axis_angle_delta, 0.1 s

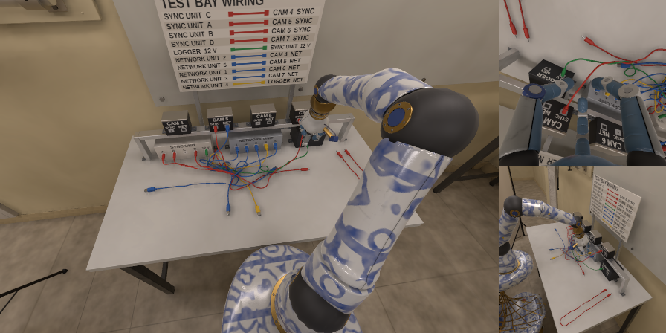R 569 -164 995, 28 -9 -96, 12 99 -5, 33, tips 0 -24 147, 21 12 147, -22 12 147. Base. Head -8 50. Camera 16 140 1525, 64 -9 -77, -14 -99 0

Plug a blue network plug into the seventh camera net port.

position: -3.2 0.3 -3.3; rotation: 0.05 0.14 -0.99 14.1; gripper: 3.3; thumb: 0.0 0.0 0.0; index: 0.0 0.0 0.0; middle: 0.0 0.0 0.0
